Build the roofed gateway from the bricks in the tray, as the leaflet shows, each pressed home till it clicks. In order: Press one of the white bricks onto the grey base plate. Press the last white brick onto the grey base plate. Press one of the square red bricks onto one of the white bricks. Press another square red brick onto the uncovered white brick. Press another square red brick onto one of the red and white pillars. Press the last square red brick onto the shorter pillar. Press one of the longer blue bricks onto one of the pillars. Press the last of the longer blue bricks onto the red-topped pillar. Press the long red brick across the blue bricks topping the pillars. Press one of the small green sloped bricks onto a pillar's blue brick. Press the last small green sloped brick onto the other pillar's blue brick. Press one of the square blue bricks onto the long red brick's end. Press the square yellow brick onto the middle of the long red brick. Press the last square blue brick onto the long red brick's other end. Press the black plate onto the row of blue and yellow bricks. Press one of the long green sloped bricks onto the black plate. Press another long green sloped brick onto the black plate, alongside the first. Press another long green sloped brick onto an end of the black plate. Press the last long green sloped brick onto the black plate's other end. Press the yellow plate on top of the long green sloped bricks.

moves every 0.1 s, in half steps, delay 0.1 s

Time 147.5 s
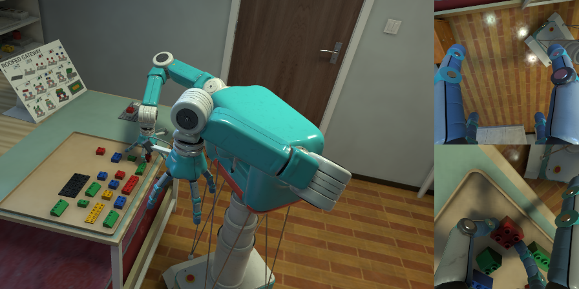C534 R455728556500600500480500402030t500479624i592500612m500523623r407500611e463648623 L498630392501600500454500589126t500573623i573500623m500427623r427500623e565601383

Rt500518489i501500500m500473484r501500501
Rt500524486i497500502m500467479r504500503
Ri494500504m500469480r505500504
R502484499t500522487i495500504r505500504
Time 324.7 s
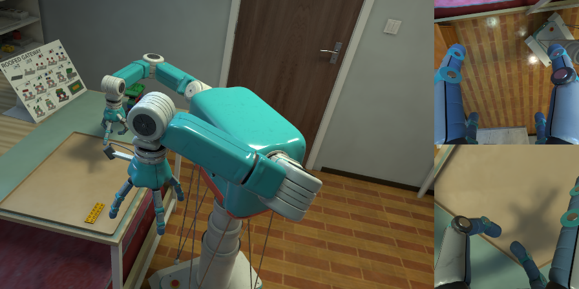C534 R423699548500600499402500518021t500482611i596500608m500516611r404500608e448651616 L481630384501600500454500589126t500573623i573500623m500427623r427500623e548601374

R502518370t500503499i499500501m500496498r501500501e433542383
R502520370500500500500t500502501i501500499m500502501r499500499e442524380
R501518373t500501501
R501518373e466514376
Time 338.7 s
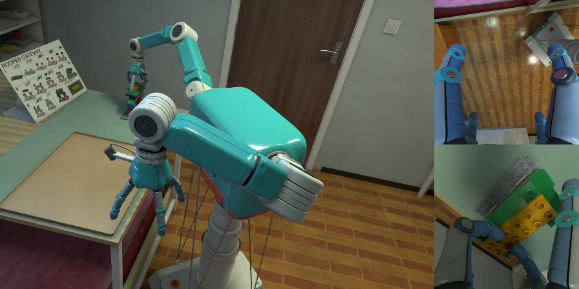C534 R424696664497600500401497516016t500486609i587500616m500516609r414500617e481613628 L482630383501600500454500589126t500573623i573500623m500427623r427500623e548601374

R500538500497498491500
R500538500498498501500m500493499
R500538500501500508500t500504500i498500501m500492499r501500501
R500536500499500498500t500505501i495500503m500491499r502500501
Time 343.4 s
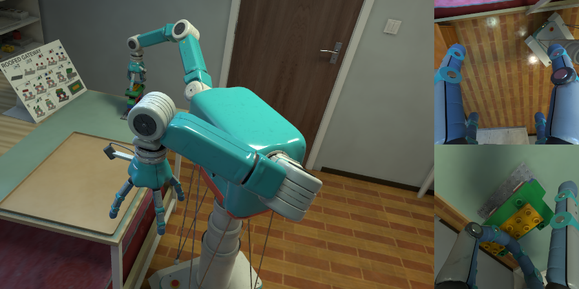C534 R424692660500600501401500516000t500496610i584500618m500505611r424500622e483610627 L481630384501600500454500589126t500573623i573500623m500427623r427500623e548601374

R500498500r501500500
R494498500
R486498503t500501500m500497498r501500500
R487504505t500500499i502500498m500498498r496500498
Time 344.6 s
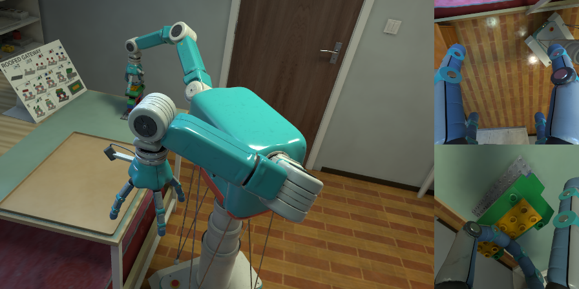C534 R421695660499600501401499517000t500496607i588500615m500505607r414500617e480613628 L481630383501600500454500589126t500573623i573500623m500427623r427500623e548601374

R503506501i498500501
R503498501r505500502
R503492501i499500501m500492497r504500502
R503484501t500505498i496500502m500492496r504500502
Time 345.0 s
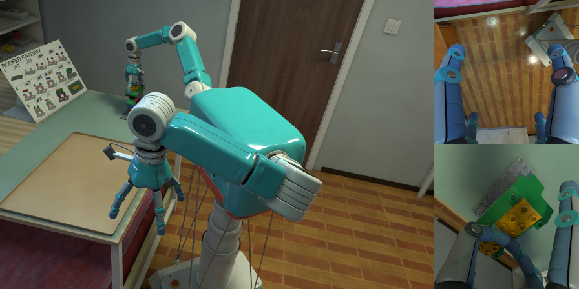C534 R421695660500600501401500516000t500496610i585500617m500505609r421500620e480613628 L481630383501600500454500589126t500573623i573500623m500427623r427500623e548601374

R502480499t500505497r503500501
R502484499i497500501r502500501
Ri497500502
Ri496500502
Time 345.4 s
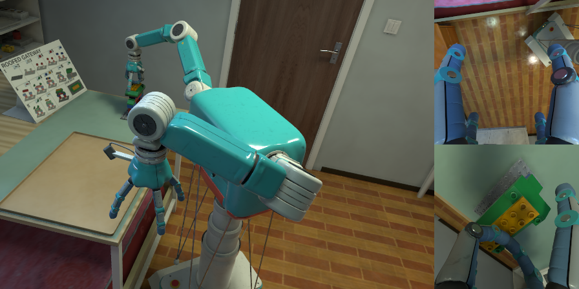C534 R422692660500600501401500516000t500496611i581500619m500505610r424500622e481612627 L481630384501600500454500589126t500573623i573500623m500427623r427500623e548601374

hold
Ri498500501
R508498499t500503497i497500501m500494496r503500501
R514498497t500501499i499500500m500498498r499500499
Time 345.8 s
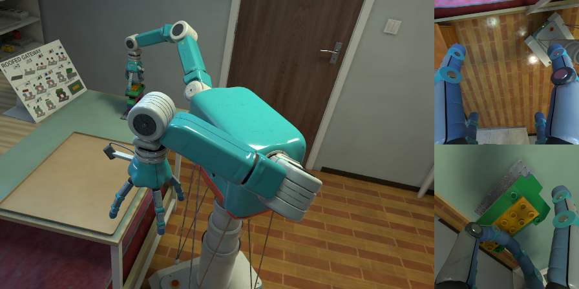C534 R422692660500600501401500516000t500496611i578500621m500505610r424500622e481612627 L481630384501600500454500589126t500573623i573500623m500427623r427500623e548601374

R514502497i504500498r494500497
R510510499t500501499i507500496m500498498r491500496
R504518501i508500496r492500496
R503522501t500501499r495500497
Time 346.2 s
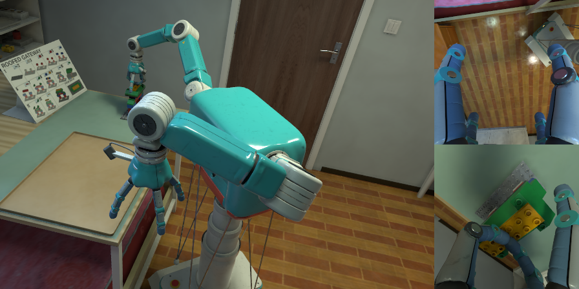C534 R424694660500600501401500516000t500495611i581500619m500506611r419500619e483611627 L481630384501600500454500589126t500573623i573500623m500427623r427500623e548601374

R503520501i504500498r497500498
R502524499t500500501r497500498
R500526500t500502500i501500499m500494497
Rt500503499i499500501m500492495r502500501
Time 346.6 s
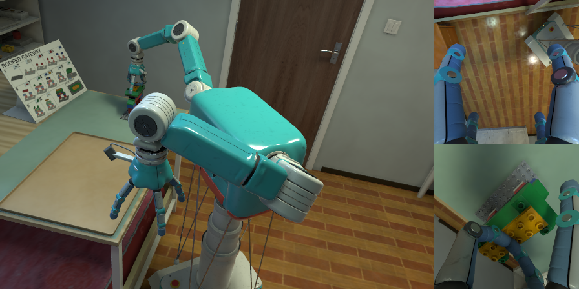C534 R424695660499600501401499517000t500496607i586500617m500506609r415500617e482612627 L481630383501600500454500589126t500573623i573500623m500427623r427500623e548601374

R500516500i497500502m500491496r505500503
R500506500t500504500i496500503r506500503
R500498500i498500501r506500503
R500490500m500491495r505500503
R500484500t500505498i501500499r504500502
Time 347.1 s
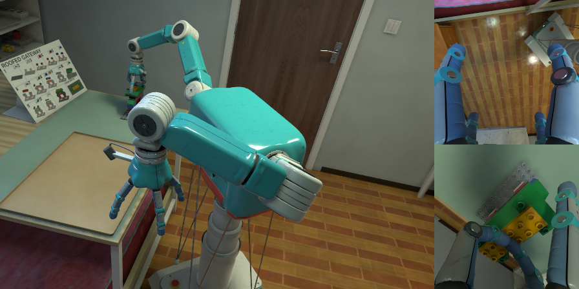C534 R424695660500600501401500516000t500496609i584500618m500505610r420500619e482611627 L481630383501600500454500589126t500573623i573500623m500427623r427500623e548601374

R501480502t500504498m500492495r503500502
R503484501
Rt500505497m500491494
R500498500
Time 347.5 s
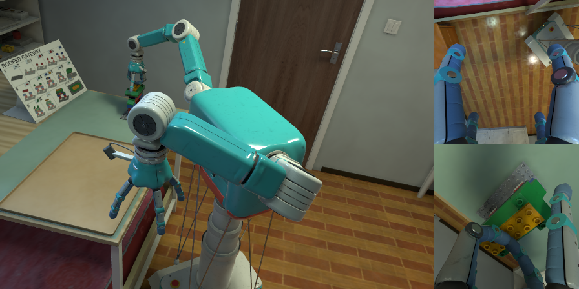C534 R424692660500600501401500516000t500496610i580500620m500505611r424500622e483610627 L481630384501600500454500589126t500573623i573500623m500427623r427500623e548601374

Rr501500500
hold
Rt500503498i503500498m500493496r502500501
R496498501t500500499i505500497m500497498r498500499
R488498502i507500495r494500497
R486500503i508500494r492500496
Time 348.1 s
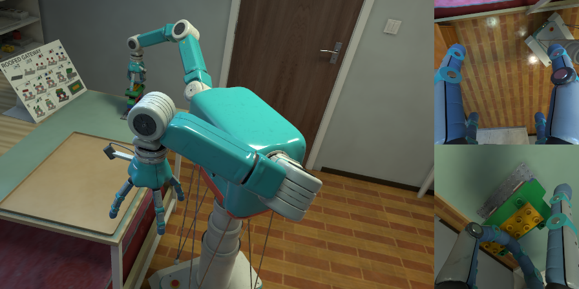C534 R424692660500600501401500516000t500496611i581500620m500505612r425500622e483611627 L481630384501600500454500589126t500573623i573500623m500427623r427500623e548601374

R490506501i507500495r492500496
R496514501r494500497
R499520503m500498498r496500498
R501522502i504500497r498500498
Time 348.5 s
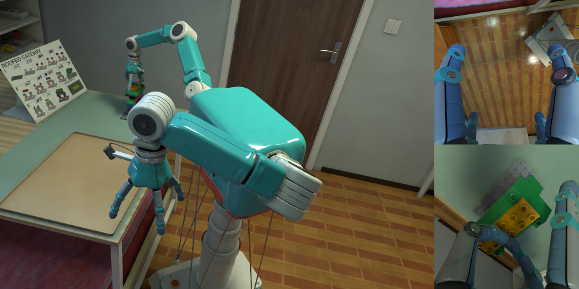C534 R422694660500600501401500516000t500495611i586500617m500505611r416500618e481613628 L481630384501600500454500589126t500573623i573500623m500427623r427500623e548601374

R503524501t500503499i504500497m500497498r498500499
R503528501t500504498i503500498m500495497r501500500
R503528501t500505498i501500499m500494498r503500502
R503524501i498500501m500493498r503500501
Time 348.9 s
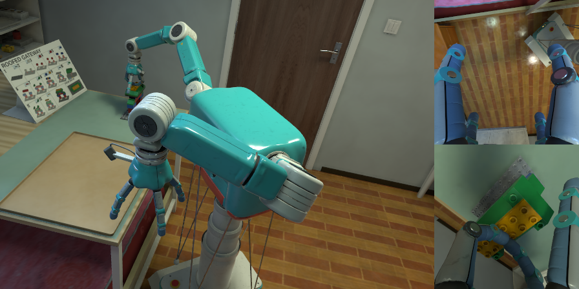C534 R421695660499600501401499517000t500495609i589500615m500505607r414500616e480613628 L481630383501600500454500589126t500573623i573500623m500427623r427500623e548601374

R501512502t500506498i497500502m500492498r505500503
R501502502i495500503r505500503
R503494501i494500504r506500503
R503488501t500507496m500492496r504500502
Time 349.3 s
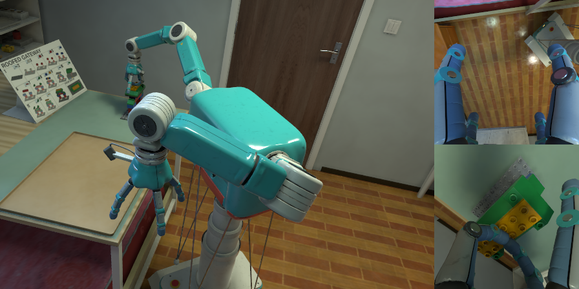C534 R421695660500600501401500516000t500495611i586500616m500504609r419500619e480613628 L481630383501600500454500589126t500573623i573500623m500427623r427500623e548601374

R501482502i495500503r503500501
R500480500t500505496i498500501m500492495r502500501
Rt500506496m500491494
Ri499500500
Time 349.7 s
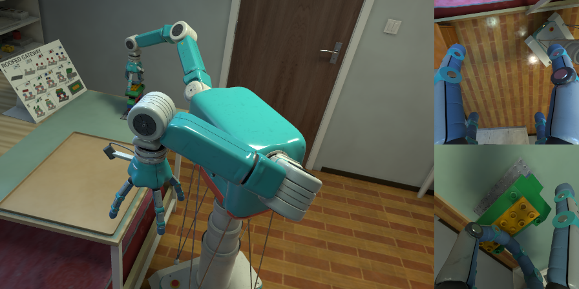C534 R422692660500600501401500516000t500496611i580500620m500505610r423500621e481612627 L481630384501600500454500589126t500573623i573500623m500427623r427500623e548601374

Ri498500501
Ri498500501
Ri497500501
R502498499t500502498m500497498r501500500
R506498487t500501498i501500499r497500498
R511498477i505500497m500498498r493500497
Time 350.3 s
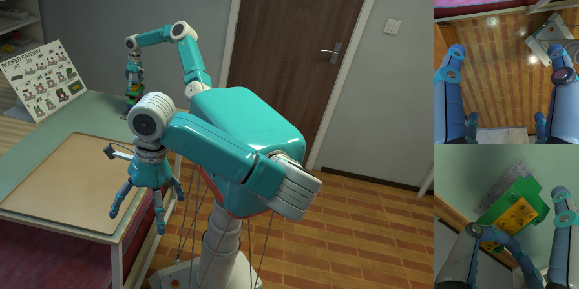C534 R422692660500600501401500516000t500496611i577500621m500505611r425500622e481612627 L481630384501600500454500589126t500573623i573500623m500427623r427500623e548601374

R512502479i507500496r492500496
R509510489i506500497r493500496
R504520494i505500498
R502524499t500501499i503500498r497500498
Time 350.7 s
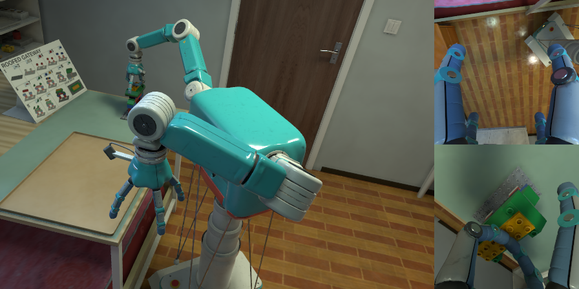C534 R424694656500600501401500516000t500495611i584500618m500505611r417500618e483610627 L481630384501600500454500589126t500573623i573500623m500427623r427500623e548601374

R502526499
R502532499t500502499i501500499m500494496
R500536500t500504499i498500502m500491495r503500502
Ri496500503r505500503
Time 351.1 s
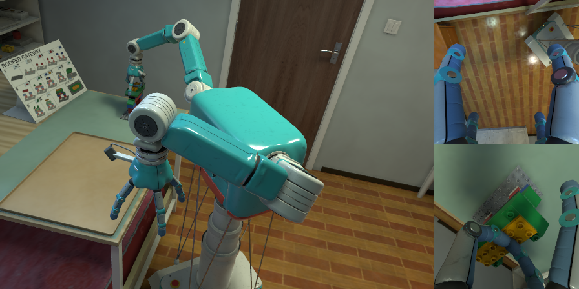C534 R424695656499600502401498517000t500496607i586500616m500506608r415500617e483611627 L482630383501600500454500589126t500573623i573500623m500427623r427500623e548601374

R500522500i494500503r506500503
R500510500i497500502r506500503
R500500500t500505501i497500502r505500503
R500490500t500505500i496500502m500491496r504500502
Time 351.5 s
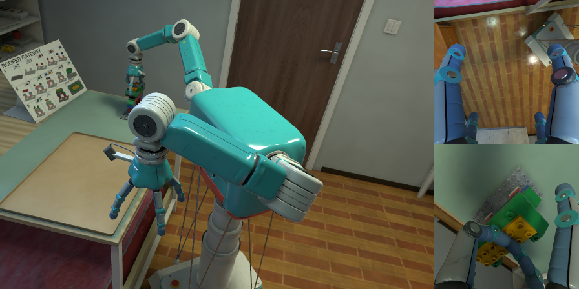C534 R424695656500600501401500516000t500496608i581500619m500505609r421500620e483611627 L481630383501600500454500589126t500573623i573500623m500427623r427500623e548601374

R500484500i498500501
R500480500t500505497m500491494
R503484501i499500500
R501492502
